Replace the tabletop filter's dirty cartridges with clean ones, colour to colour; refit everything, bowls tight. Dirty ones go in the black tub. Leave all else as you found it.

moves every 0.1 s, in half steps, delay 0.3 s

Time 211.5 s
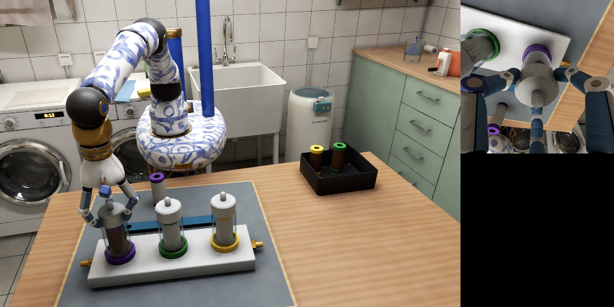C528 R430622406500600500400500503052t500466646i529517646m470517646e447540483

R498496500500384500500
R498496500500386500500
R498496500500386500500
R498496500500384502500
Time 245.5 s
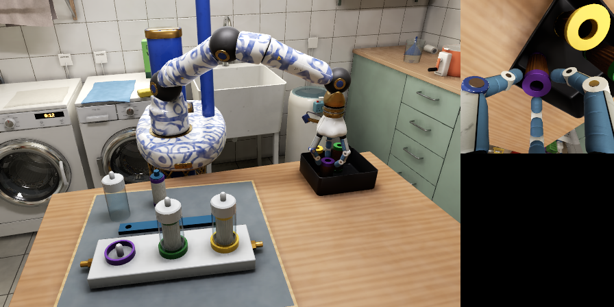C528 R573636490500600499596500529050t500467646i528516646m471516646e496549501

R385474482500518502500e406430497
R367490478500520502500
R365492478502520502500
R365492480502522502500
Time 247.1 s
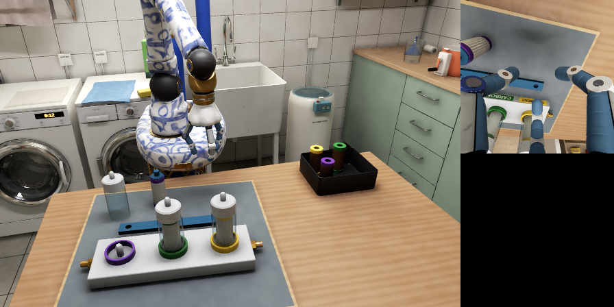C528 R477619474501600500598499478057t500464647i532518647m468518646e443510530

R391512482500516502500
R429526489502510502500
R466534496
R490524497500502502500
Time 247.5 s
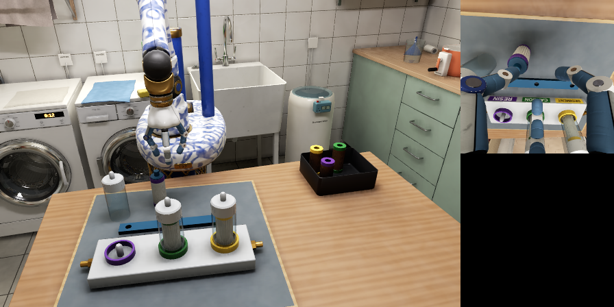C528 R450619469501600500594499465057t500464647i532518647m468518646e441509536

R498510500
hold
hold
R500514498
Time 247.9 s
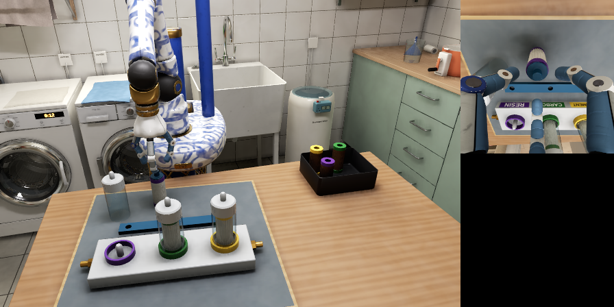C528 R443624468500600500592500462057t500464647i532518647m468518646e437510531

R500530498
R500544498
R500550500e477512462
R500544500
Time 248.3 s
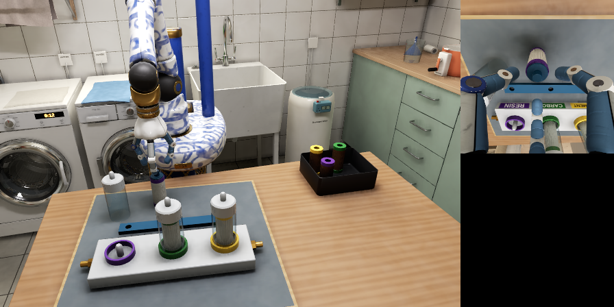C528 R443626468500600500592500462057t500464647i532518647m468518646e437510530

R498532500
R500518500
hold
hold
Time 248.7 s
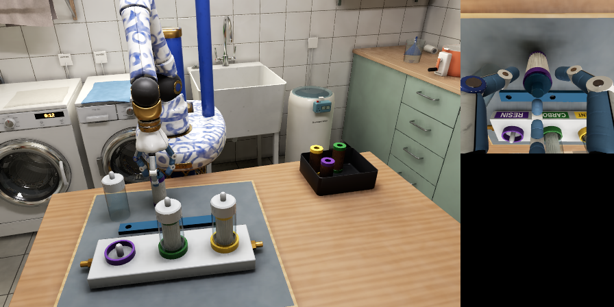C528 R443636468500600501592500462057t500464647i532518647m468518646e433512523

hold
Rt500506500i495497500m505498500
Rt500512500i490495500m510495500
Rt500513500i490494500m510494500
Rt500506500i490494500m510494500
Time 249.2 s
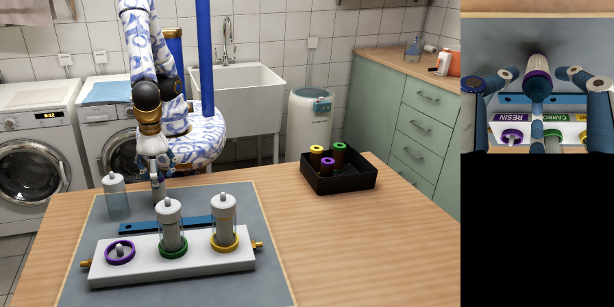C528 R443637468500600500592500462057t500464647i531518647m468518646e432513521

Rt500503498i497497498m502498499
Rt500509496i490493495m508496496
Rt500513495i486491493m511494494
Ri487491494
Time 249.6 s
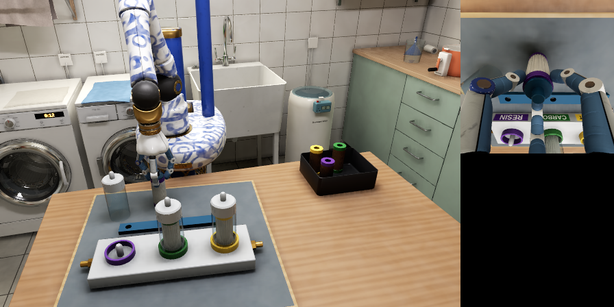C528 R443637468500600500592500462039t500473648i524514648m477513647e432513521

R500486500t500511496
R500464502m510495496
R497442488
R493426463
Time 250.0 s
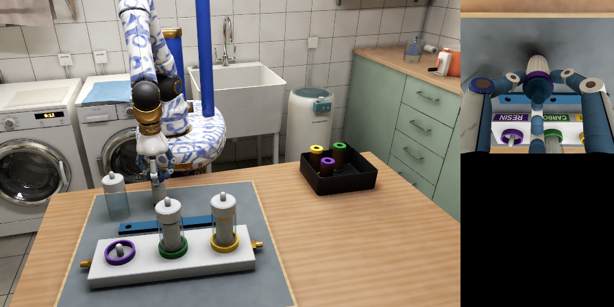C528 R443637468500600500592500462037t500474647i524514647m478513646e432513521

R485430427500500500500t500512495i485489493m512494495
R479448396t500514494i483488491m514493494
R475466376t500515494i481487490m516492493
R472476368
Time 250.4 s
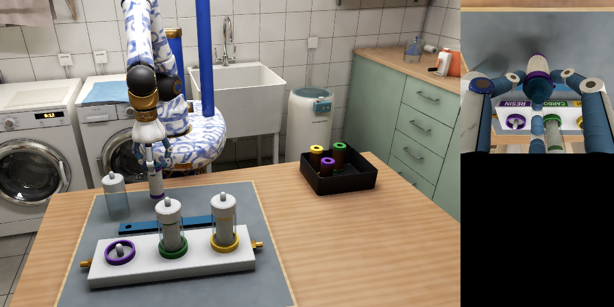C528 R442624463500600500592500462037t500474647i524514647m478513646e434511527

R472478368t500515494
R473478370m515492493
R473480374
R475482378
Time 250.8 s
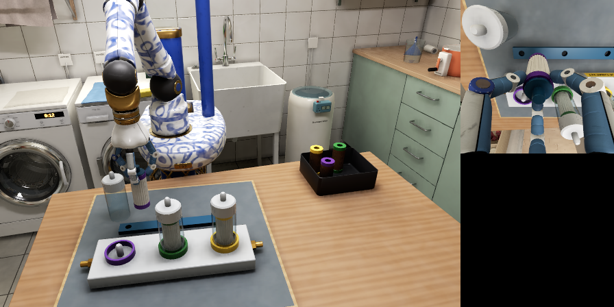C528 R437617437500600501592500462036t500475646i524514646m478513646e428518512

R481496404
R490520445
R495526480496502502500i482486490
R498516496
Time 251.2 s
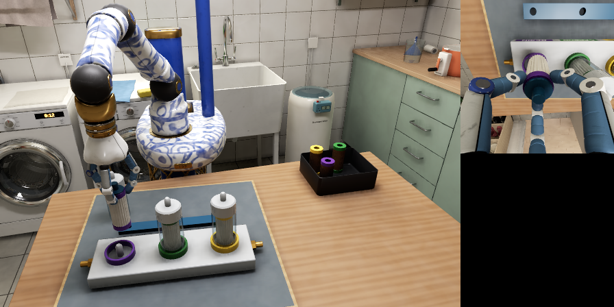C528 R432613411500600501592500462036t500475646i524514646m478513646e425532492

R500504498498500500500
hold
hold
R498506500
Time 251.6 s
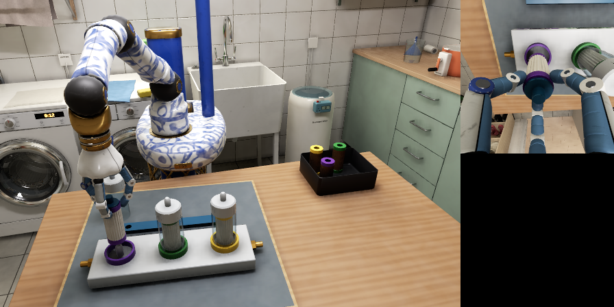C528 R431617406500600500592500461036t500475646i524514646m478513646e425538486

R498516500
R498520498
R498518498
R500520500
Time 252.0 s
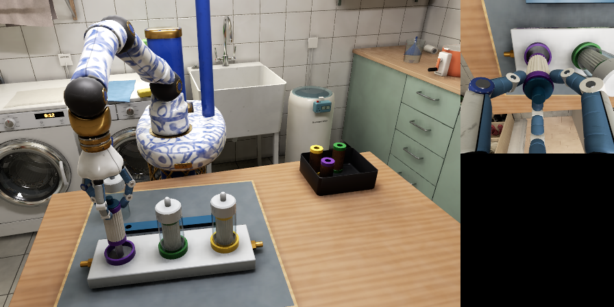C528 R431618406500600500592500462036t500475646i524514646m479513645e425539486

R500526500
R500528500
R500528500e490510495
R500522500
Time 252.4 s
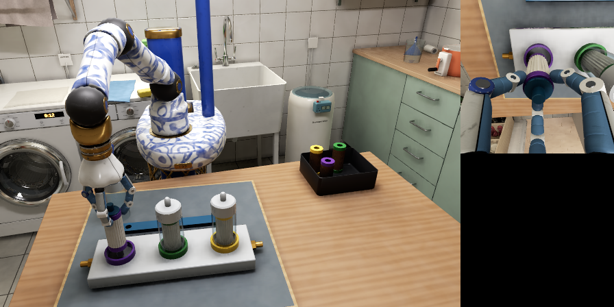C528 R431623406500600500592500461036t500475646i524514646m479513645e424540485

R500514500
hold
hold
hold
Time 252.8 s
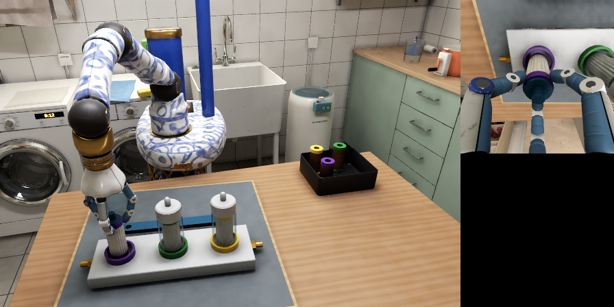C528 R431628406500600500592500461036t500475646i524514646m479513645e423542484

R500500500
R500504500
R500508500
R500498500
hold
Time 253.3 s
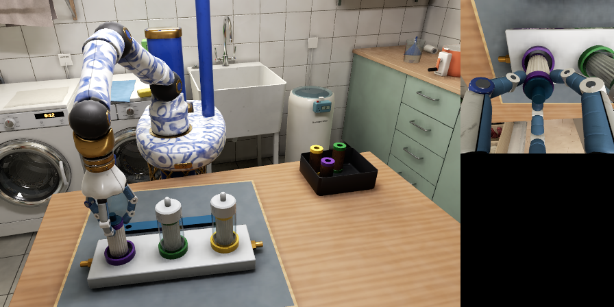C528 R431629406500600500592500462036t500475646i524514646m479513645e423542484

hold
hold
Rt501515494i482485490m514493494
hold
Rt500511495i486489493m511495495
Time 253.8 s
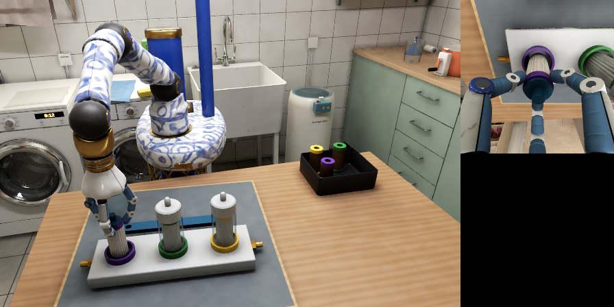C528 R431629406500600500592500462036t500475646i524514646m479513645e423542484

R500500500500496500500t500504499i495497498m504498499
R500500500500494500500t500499500i500501500m499500500
R500500500500492500500t500499500i500501500m498500500
R500500500500492500500t500498500i501501500m498500500
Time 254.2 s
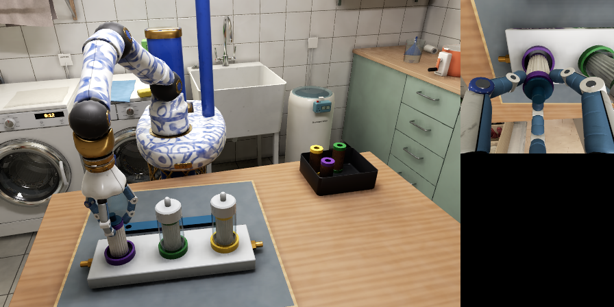C528 R431629406500600500592500462036t500475646i524513646m479514645e423542484

R500500500500492500500t500498500i502501500m498501500
R500496500500494500500t500494500i505502500m495503500
R500480502500496500500t500489500i509505500m490506501
R500458502t500485500i512507500m486508501
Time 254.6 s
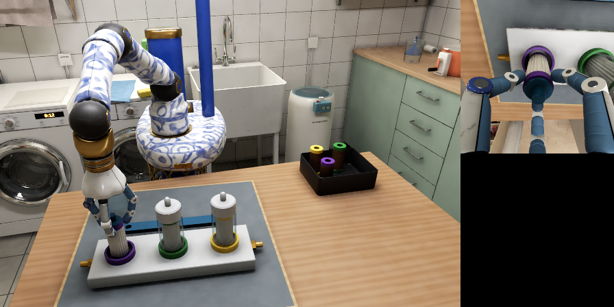C528 R431629406500600500594500466041t500472647i526515646m477514646e423542484

R500434502i509505500
R498422506500494500500i505503500m494503500
R492428533500472500500
R483446563502444500500m499500500
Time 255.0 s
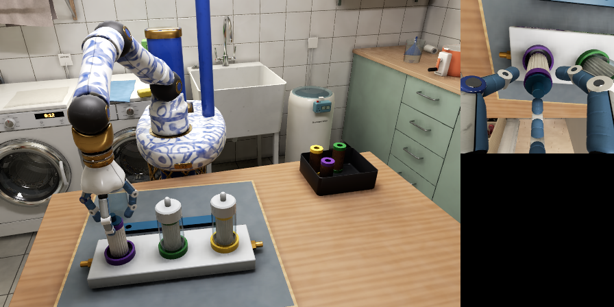C528 R431625406500600500595500470062t500461647i534520647m467519647e423541485

R476468588502422502500
R473490600502410502500
R470500606502406500500
R470500606504404500500
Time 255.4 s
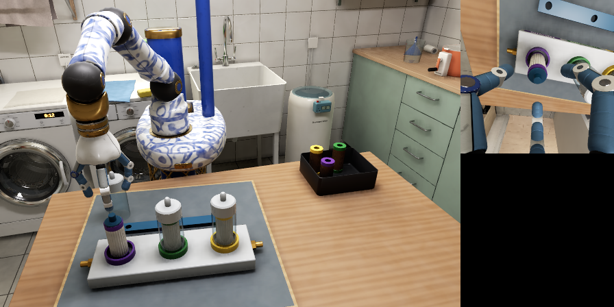C528 R429611412500600499599500490073t500455647i539522647m462522647e422533493

R470500606504402500500e487458589
R472504604504404500500e496464588
R473518594502416500500e503472572
R478536577502432500500
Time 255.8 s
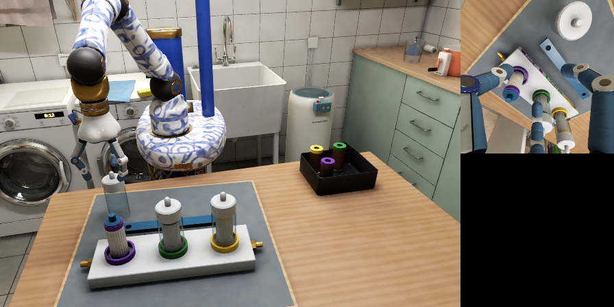C528 R423609434500600499584501554074t500455647i539522647m462522647e417521512

R487542545502458500500
R495538516
R498524502
R500510500502500500500
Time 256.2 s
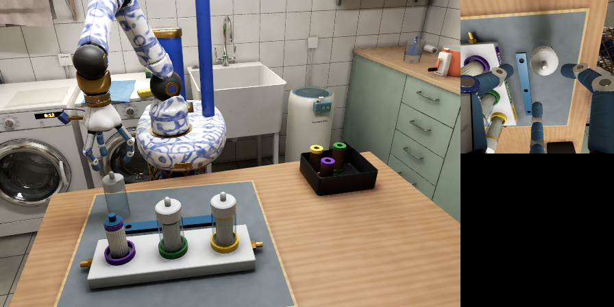C528 R418613453500600499538501592074t500455647i539522647m462522647e418514527

R500500500
hold
hold
hold
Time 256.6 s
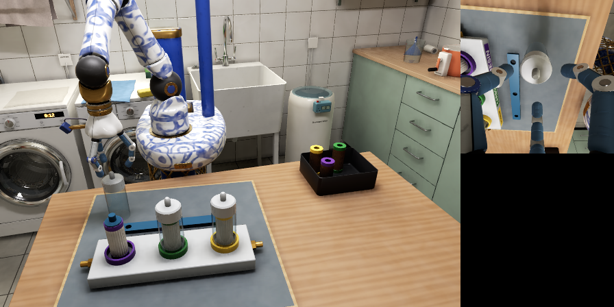C528 R417618456500600500531500595074t500455647i539522647m462522647e416515527

R500518500t500502500i497499500m503498500
R500538498t500507499i492496499m508495499
R500550498t500501500i499500500m501500500
R498550498m498501500
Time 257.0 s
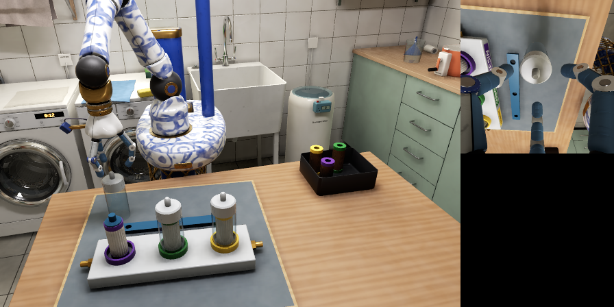C528 R417618456500600500531500595074t500455647i539522647m462522647e416515526

R498544500
R500536500m498501500
R500520500i501500500
hold
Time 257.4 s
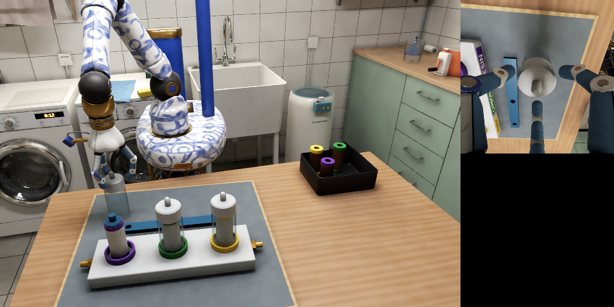C528 R417629455500600500531500595069t500457647i537521647m464521647e412518522

R500500500
hold
Rt500503500i498499500m502499500
Rt500509500i493496500m507496500
Rt500512500i490494500m510494500
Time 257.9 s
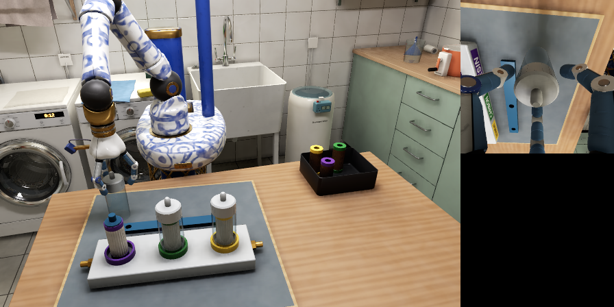C528 R417632455500600500531500595071t500457647i538522647m463521647e410520519

Rt500512500i490494500m511494500
Rt500502499i498499499m502499499
Rt500508497i489493496m510494496
Rt500516493i480488491m519489491
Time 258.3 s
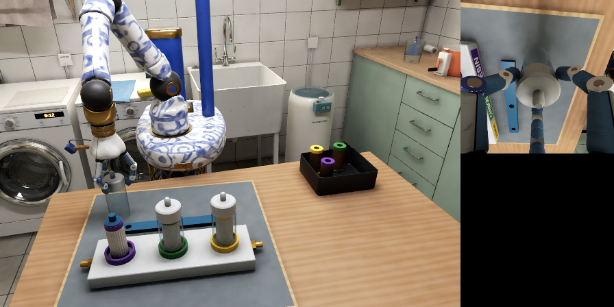C528 R417632455500600500531500595055t500466647i531518647m470517647e410520519

Rt500520492i476485489m523487489
R500496500t500519493m522487491
R500478500m522487491
R502458498
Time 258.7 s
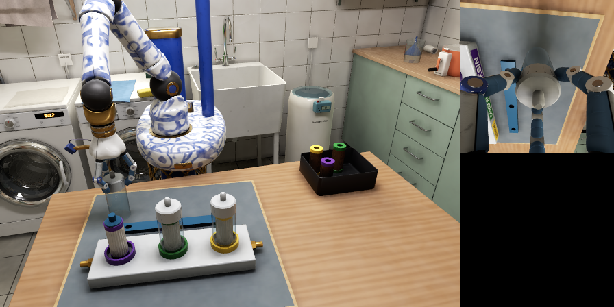C528 R417632455500600500531500595052t500467646i530518646m471517646e410520519

R505434492500498500500
R508414478500494500500
R513406453500490498500
R519408433500486498500
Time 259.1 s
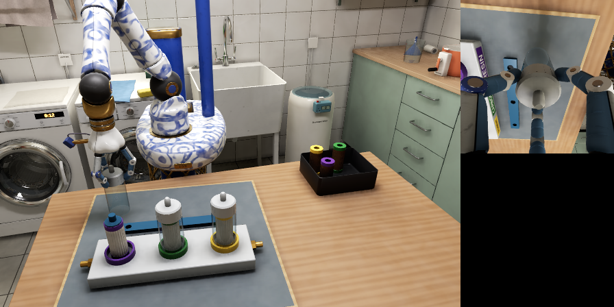C528 R417626455500600500531500595051t500467646i530518646m471517646e412518521

R522408421500484500500
R524408420500482500500
R526410420500482500500
R524416416500482500500
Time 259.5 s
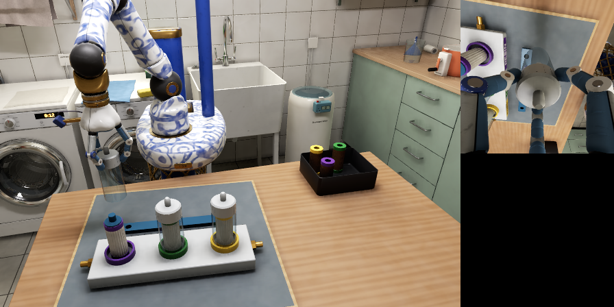C528 R420607444500600500523500597051t500467646i530518646m471517646e414517522

R527440404500480500500
R532472392500478500500
R529510398500478500500
R524534418500482500500
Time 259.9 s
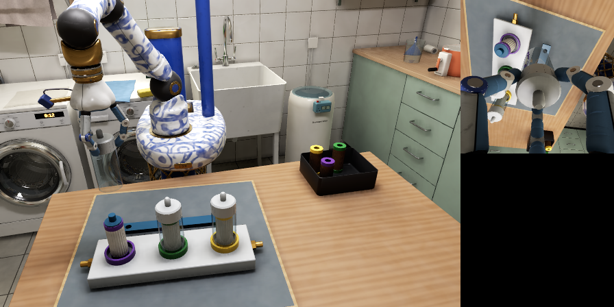C528 R425588427500600500510500600051t500467646i530518646m471517646e414523510

R514542451498490502500
R506540478498496502500
R500524496
R500510500
